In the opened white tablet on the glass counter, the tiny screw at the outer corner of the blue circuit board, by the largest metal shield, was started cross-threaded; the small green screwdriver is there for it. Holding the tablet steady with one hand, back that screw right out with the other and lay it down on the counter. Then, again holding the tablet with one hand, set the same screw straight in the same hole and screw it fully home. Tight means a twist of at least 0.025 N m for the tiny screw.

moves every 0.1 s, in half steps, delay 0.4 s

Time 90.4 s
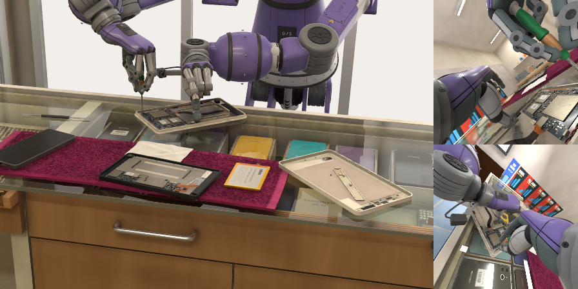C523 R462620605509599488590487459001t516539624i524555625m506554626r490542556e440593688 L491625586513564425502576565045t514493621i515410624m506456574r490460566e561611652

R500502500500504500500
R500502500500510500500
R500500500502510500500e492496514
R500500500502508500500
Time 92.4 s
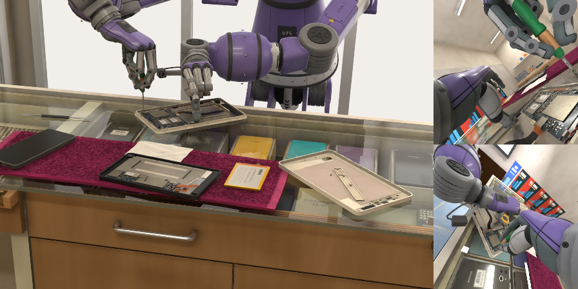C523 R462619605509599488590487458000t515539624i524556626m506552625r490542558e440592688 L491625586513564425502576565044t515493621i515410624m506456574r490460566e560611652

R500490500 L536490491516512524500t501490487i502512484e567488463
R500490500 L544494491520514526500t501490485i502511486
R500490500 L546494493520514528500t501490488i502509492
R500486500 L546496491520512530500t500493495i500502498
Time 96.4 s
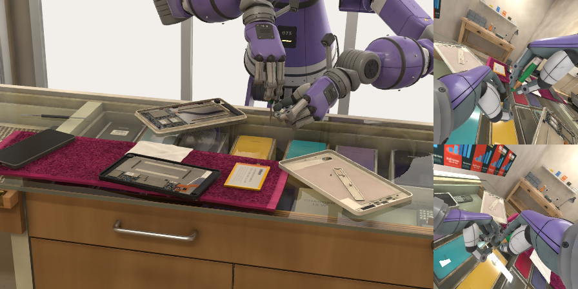C523 R529614577501600495515494401001t515539624i524556626m507552625r490542558e477586659 L529625577411545503503500600012t517473606i518435607m506456574r490460566e630609649

L500500500i500501500
Lt500496500i500505500
hold
Lt501496500i501505500
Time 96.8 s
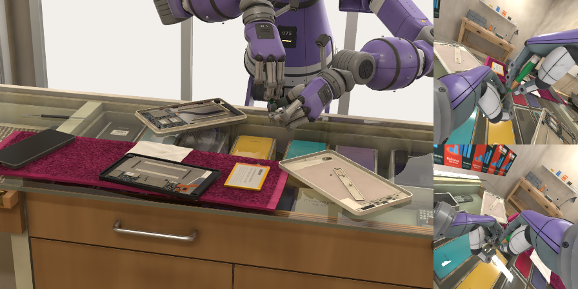C523 R529614577501600495515495401001t515539624i524556626m507552625r490542558e477586659 L527625576411545503503500600011t517472606i518435608m506457574r490459566e628610648

Lt501497500i501505500
Li501505500
Rt502506498m499500500 Lt500498500i500505500
Lt499497500i500505500
Lt499497500i500505500
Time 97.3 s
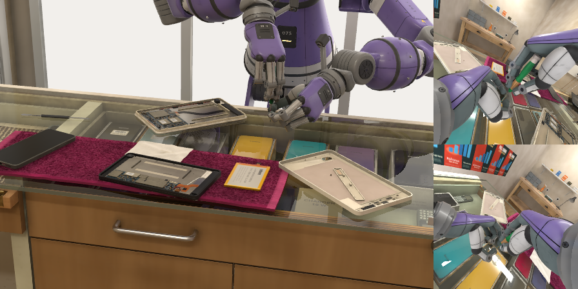C523 R529614577501600495515495401001t515539624i524556626m507552625r490542558e476586659 L527625576411545503503500600006t517469606i518439608m506457574r490460566e628610648

Lt500496500
Lt500496500i500500499
hold
Lt500501500i500502499
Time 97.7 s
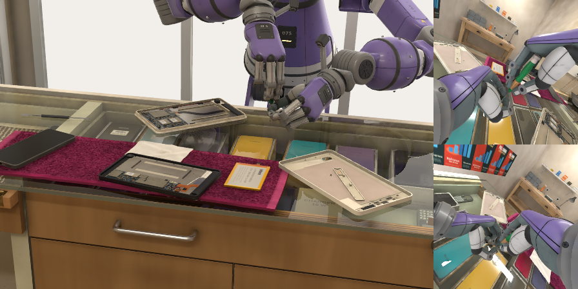C523 R529614577501600495515495401001t516539624i524556626m506552625r490542558e476586659 L527625576411545503503500600000t518466606i519445608m506457574r490460566e628610648

Lt501498498i501506498m500500499r500500499
Lt501496497i502508496m500500497r500500497
Li501506497
Lt501495498m500500497r500500497
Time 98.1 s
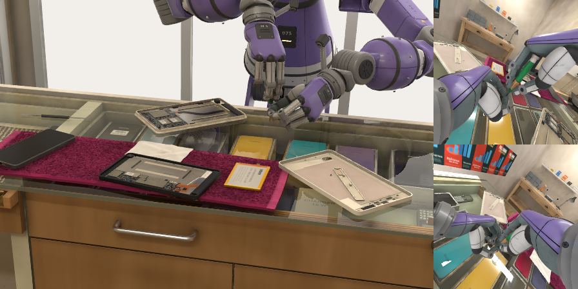C523 R528614577501600495515495401000t516539624i524556626m506552625r490542558e476586659 L527625576411545503503500600000t517462607i519446608m506457574r490460566e628610648

Li500505497m500500497r500500497
Lm500500497
Li501506497m500500497r500500497
Lt500495497m500500497r500500497
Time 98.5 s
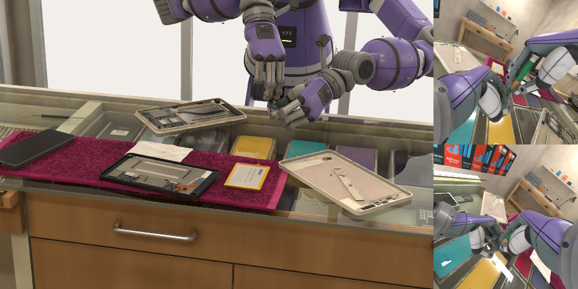C523 R529614577501600495515495401000t516539624i524556626m506552625r490542558e476586659 L527625576411545503503500600000t518462606i520449607m506456572r490460564e628610648

Lm500500497
Lt500494497m500500497r500499497
Rt501505499i499495498 Lt501494497m500500497
Rt501504499i499496498r500499501
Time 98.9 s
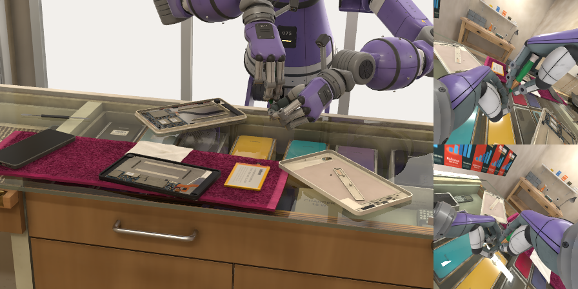C523 R528614577501600495515495401000t516539624i524556626m506552625r490542558e476586659 L527625576411545503503500600000t518462606i519449608m507456568r490460560e628610648

Ri499496499 Li501506496m500499498r500499499
R500498500r500499502
R500494498t501504499i499497499 Lt501493496r500498499
R500488498t501503499r500500502
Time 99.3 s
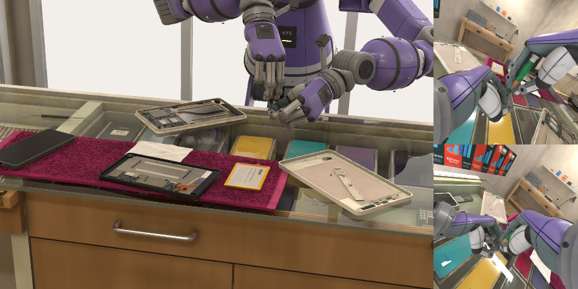C523 R529614577501600495515495401001t515538624i524556625m506552625r490542558e476586659 L527625576411545503503500600000t518462606i519449608m507456564r490459557e628610648

R500482500 Li501507496
R500476500i499497499
R502474500r500500501
R502476500
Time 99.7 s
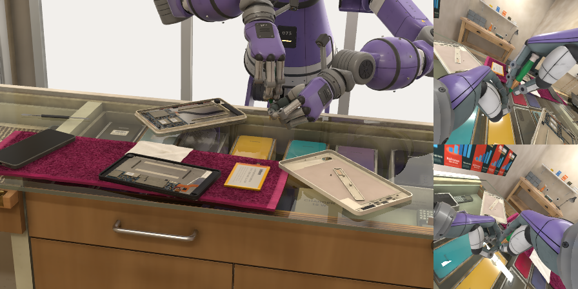C523 R528613577501600495515495401001t515538624i524556626m506552625r490541560e477585659 L527625576411545503503500600000t518462606i519449608m507455563r490457556e628610648

R500474500t500504499r500499501
R500474500
R500476500t499504499r500500501
R500482500
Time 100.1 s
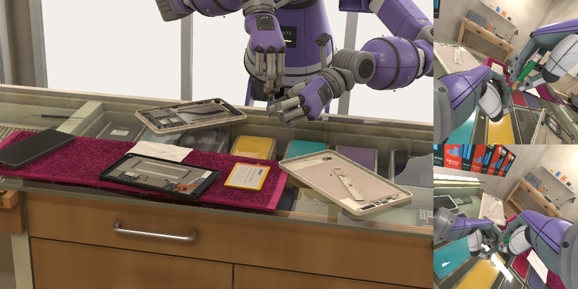C523 R529609577501600495515495401003t516537625i524556625m506554626r490541561e477583659 L527624576411545503503500600000t519462605i524450608m507455563r490457556e628610648

R498488500
R500492500
hold
hold
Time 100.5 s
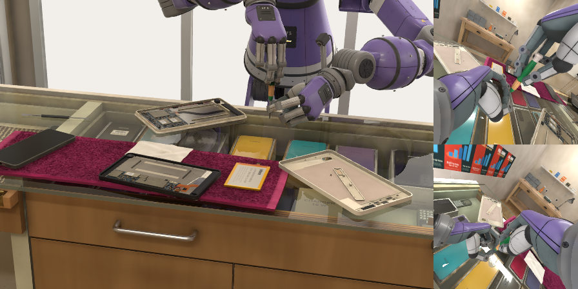C523 R529604577501600495515495401004t516536625i524556625m506554626r490541562e478581658 L527624576411545503503500600000t519462606i524450608m507455563r490457556e628610648

hold
Rt500507498
Rt500510497i499496498m500497498r500500499
Rr500500497
Rm500496498
Ri499495499r500501497
hold
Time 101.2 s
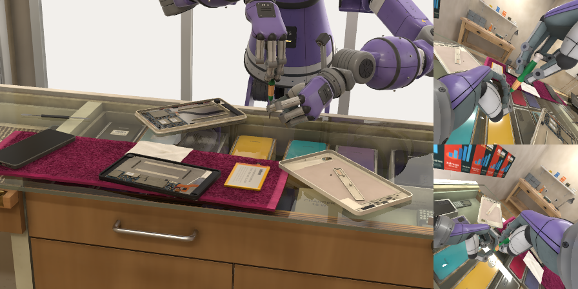C523 R529603577501600495515495401004t516536625i524556625m506554626r490541563e478580658 L527624576411545503503500600000t519462606i524450608m507455563r490457556e628610648

Lt500494497i497505496
Rr500501498 Lt500498499i498502499
Lt500501500i501500500
Lt500502500i502499500
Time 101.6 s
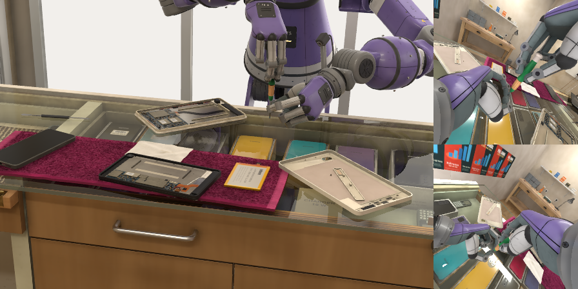C523 R529603577501600495515495401003t515537625i524556625m506554626r490542559e478580658 L527624576411545503503500600000t519462606i524450608m507455563r490457556e628610648

Lt500502500i502499500
Lt500503500i501498500
Rt501507498i499497499m500497499r500499501 Lt500506501i501491501m500501503r500501503
Rr500499502 Lt498509500i498486500m500501507r500503506
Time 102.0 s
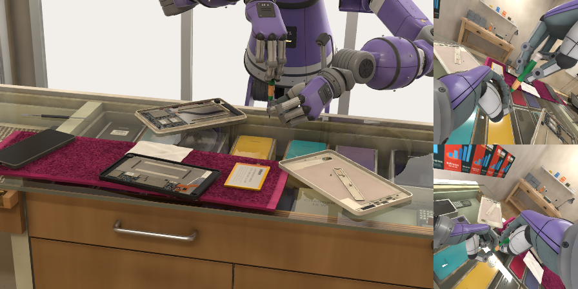C523 R529603577501600495515494401003t515537625i524555626m506554626r490543557e478580658 L527624576411545503503500600000t520463606i523449608m507455563r490457556e628610648

Lt498508500i495486500m500501509r500503506
Li494491500r500502506
Lm500500505r500500505
Li498499500
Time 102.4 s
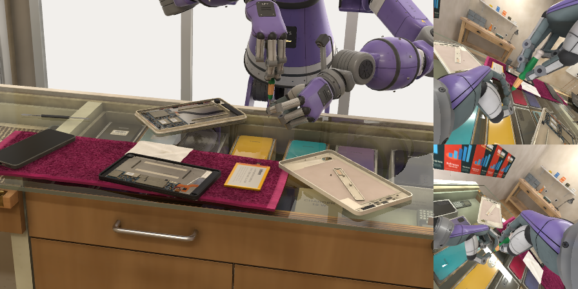C523 R529603577501600495515494401003t515537625i524555626m506554626r490542558e478580658 L527625576411545503503500600003t520467606i525444608m507456564r490457557e628610648

Li498500500r500500502
hold
hold
hold
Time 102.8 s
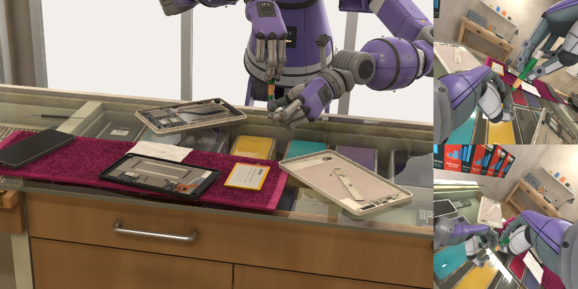C523 R529603577501600495515495401003t515537625i524556626m506554626r490542559e478580658 L527625576411545503503500600014t518474606i519432608m507457573r490460565e628610648

L500498500
L500494500
L500488500
L500482500
L498478500e504486494
L498476502
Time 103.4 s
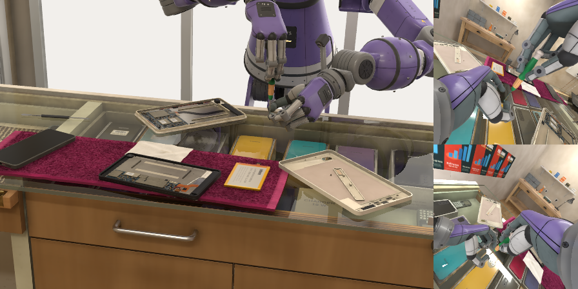C523 R529603577501600495515495401003t515537625i524556626m506554626r490542559e478580658 L527625576411545503503500600014t518474606i517432608m507457574r490460566e628610648

L500476502
L500476500
L500474500
L500480500
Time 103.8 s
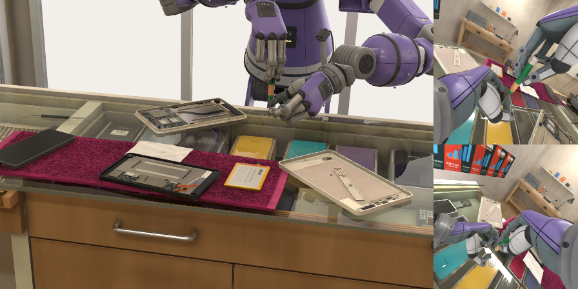C523 R529603577501600495515495401003t515537625i524556626m506554626r490542559e478580658 L527622576411545503503500600014t518474606i517432608m507457574r490460566e628608648

L500486500
L500492500
hold
hold
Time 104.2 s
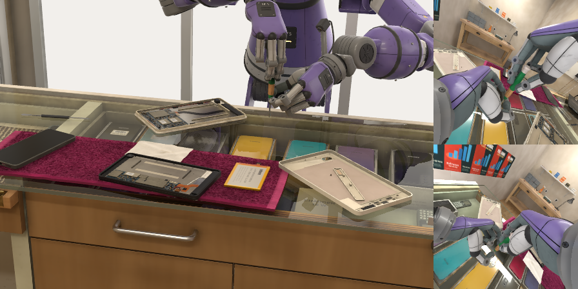C523 R529603577501600495515495401003t515537625i524556626m506554626r490542559e478580658 L527616577411546503503500600014t518474606i517432608m507457574r490460566e628606647

L500496502
L498494502t500498501i500503500
L498492502t500496501i501505500
L500492504i501505500
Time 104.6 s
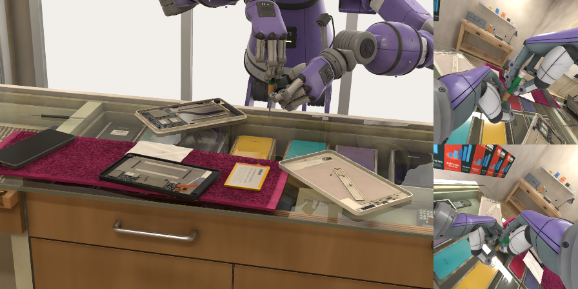C523 R529603577501600495515495401003t515537625i524556626m506554626r490542559e478580658 L527614577411545503503500600014t518474606i517432608m507457574r490460566e628605647

Lt500496500i501505500
Li500505500
Li500505500
Lt500498500i501505500
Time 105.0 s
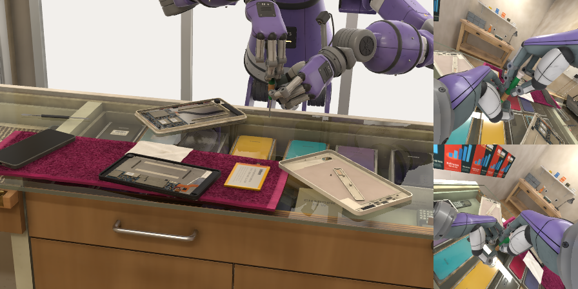C523 R529603577501600495515495401003t515537625i524556626m506554626r490542559e478580658 L527613577411545503503500600010t518472607i518436608m507457574r490460566e628605646

Lt500497500i500501500
Lt500496500
Lt500496500
Li500500499
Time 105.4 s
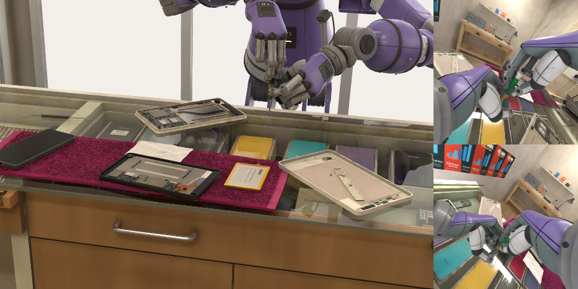C523 R529603577501600495515495401003t515537625i524556626m506554626r490542559e478580658 L527613577411546503503500600004t518468607i518441608m507457574r490460566e629605647

Lt500500499i501504498
Lt500498497i501507497m500500498r500500498
Lt501495496i502509496m500500497r500500497
Lt501494496m500500497
